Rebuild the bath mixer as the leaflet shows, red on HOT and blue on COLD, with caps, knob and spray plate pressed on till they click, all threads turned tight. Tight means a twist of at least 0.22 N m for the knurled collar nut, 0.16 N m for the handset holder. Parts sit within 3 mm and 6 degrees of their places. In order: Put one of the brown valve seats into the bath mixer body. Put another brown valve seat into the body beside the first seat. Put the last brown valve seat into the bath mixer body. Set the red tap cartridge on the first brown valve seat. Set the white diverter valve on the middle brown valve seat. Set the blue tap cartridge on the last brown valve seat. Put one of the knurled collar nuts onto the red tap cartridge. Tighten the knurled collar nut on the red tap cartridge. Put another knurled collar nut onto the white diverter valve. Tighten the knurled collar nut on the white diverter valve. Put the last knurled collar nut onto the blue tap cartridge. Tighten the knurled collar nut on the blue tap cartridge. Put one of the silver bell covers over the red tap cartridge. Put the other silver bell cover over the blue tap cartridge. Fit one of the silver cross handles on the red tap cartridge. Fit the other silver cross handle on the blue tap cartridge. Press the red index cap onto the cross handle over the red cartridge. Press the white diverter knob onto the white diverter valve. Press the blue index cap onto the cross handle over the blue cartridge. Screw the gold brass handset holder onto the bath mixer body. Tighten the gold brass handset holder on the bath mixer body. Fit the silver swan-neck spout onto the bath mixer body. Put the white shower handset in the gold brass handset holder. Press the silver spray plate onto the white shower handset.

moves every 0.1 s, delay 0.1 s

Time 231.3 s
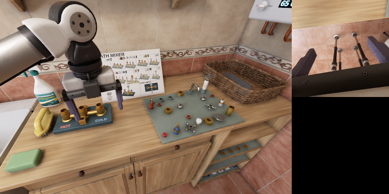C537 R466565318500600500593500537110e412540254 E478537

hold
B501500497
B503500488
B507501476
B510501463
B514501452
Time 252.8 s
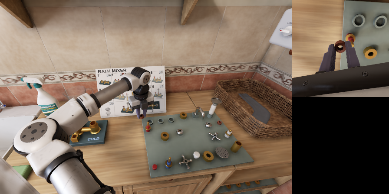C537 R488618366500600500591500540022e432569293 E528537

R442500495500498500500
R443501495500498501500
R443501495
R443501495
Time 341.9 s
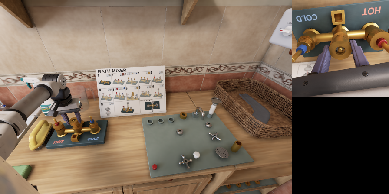C537 R410622359500600500403500477041e423560270 E528537

R500506500
R500506500
R500506500
R500506500
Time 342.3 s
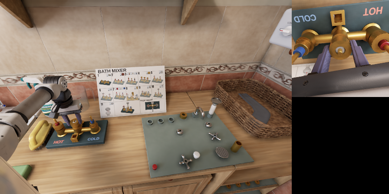C537 R410624359500600500403500477041e423561270 E528537

R500506500
hold
hold
R500500500
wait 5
R499500500500521501500
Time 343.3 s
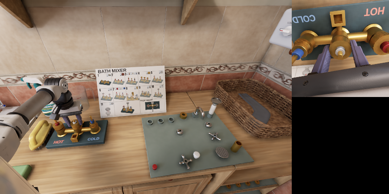C537 R410626359501600500403500477041e423562270 E528537

R499500500500542501500
R499500500500555500500
R500500500500556500500
R500500500500556500500
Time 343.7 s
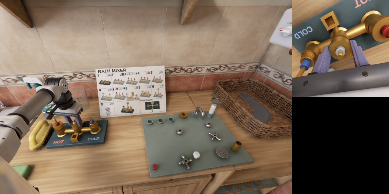C537 R410626359500600500409500541041e422564269 E528537

R500499500500556500500
R499499500500556500500
R499499500500556500500
R499499500500555500500
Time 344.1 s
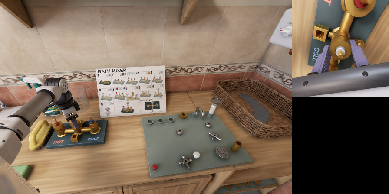C537 R410626359500600500463500593041e422566269 E528537

R499499500500555500500
R499499500500556500500
R499499500500556500500
R499499500500556500500
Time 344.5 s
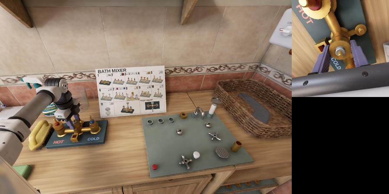C537 R410626359500600500538500593041e421568269 E528537

R499499500500556500500
R499499500500556500500
R499499500500552500510
R499499500500534500508
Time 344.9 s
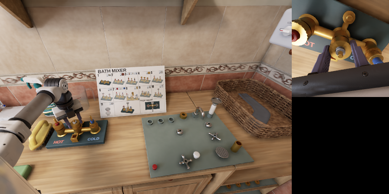C537 R410626359500600500587500549041e421569269 E528537

R499499500500515500500
hold
hold
R501500500
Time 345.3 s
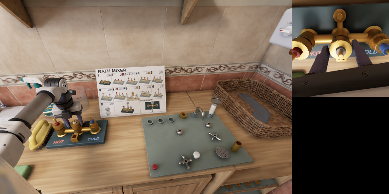C537 R410626359500600500596500529049e421569269 E528537

hold
hold
hold
R500500500500477500500
